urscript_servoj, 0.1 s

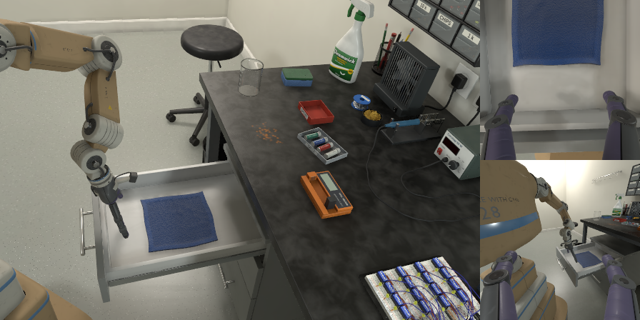R joints 60 37 -42 86 -84 49 121, 336 -101 941, -41 90 -13, 91 40 -8, 126, tips 0 -74 146, 0 74 147. L joints 11 68 -59 119 -43 -56 -114, 207 411 572, 18 18 -97, 71 -70 0, 126, tips 0 75 146, 0 -74 147. Torso joints 376. Camera 772 -151 1486, -28 69 -66, 88 46 10
servoj([1.0439, 0.6392, -0.7314, 1.4953, -1.4604, 0.8613, 2.1156]) # right
rq_move(0) # right
set_thumb([0.000, -0.074, 0.146]) # right
set_index([0.000, 0.074, 0.147]) # right
servoj([0.1884, 1.1928, -1.0302, 2.0829, -0.7555, -0.9851, -1.9906]) # left
rq_move(0) # left
set_thumb([0.000, 0.075, 0.146]) # left
set_index([0.000, -0.074, 0.147]) # left
set_torso([0.376])

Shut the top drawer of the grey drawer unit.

servoj([0.2308, 1.2042, -1.0022, 2.2124, -1.0290, -0.9807, -1.7284]) # left
